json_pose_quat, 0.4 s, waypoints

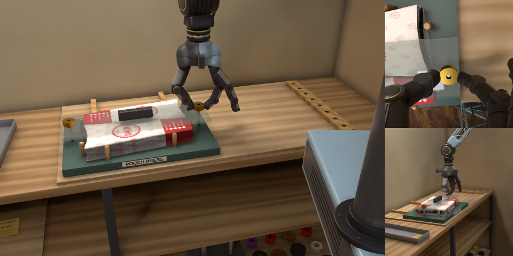R 567 428 103, -1 0 -100, 15 -99 0, 24, tips 0 -25 175, 30 99 175, 0 23 177, -30 95 176. Camera -432 396 582, 87 4 -49, 4 -100 -1
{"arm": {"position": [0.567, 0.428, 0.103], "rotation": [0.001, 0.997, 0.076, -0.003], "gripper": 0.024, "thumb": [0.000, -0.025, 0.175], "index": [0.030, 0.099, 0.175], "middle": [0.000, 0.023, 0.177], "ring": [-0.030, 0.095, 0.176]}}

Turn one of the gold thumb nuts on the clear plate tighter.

{"arm": {"rotation": [0.001, 0.997, 0.077, -0.002], "gripper": 0.009, "thumb": [0.000, -0.009, 0.170], "middle": [0.000, -0.001, 0.168]}}
